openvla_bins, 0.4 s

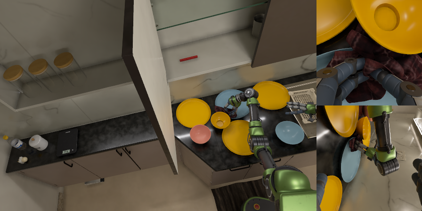R 837 25 1355, -89 1 47, -43 -39 -81, 126, tips 0 -75 146, 12 74 147, -12 74 147. L 531 55 1593, -16 72 68, -89 -40 21, 0, tips 0 7 145, 12 -8 145, -12 -6 147. Base. Camera 1474, -18 -53 -83

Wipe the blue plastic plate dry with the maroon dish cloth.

128 128 128 128 128 128 255 128 128 128 128 128 128 128 128 128 193 120 121 132 156 121 0 128 128 128 128 128 128 128 128 128 128 128 128
